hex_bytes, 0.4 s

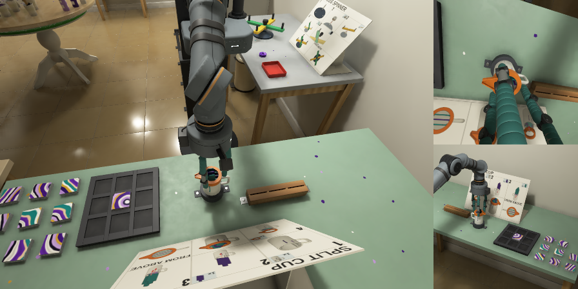R -14 516 327, 0 100 0, 41 0 91, 59. Camera 1427, 0 76 65, 100 0 0

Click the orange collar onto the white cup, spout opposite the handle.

800800800800800800504
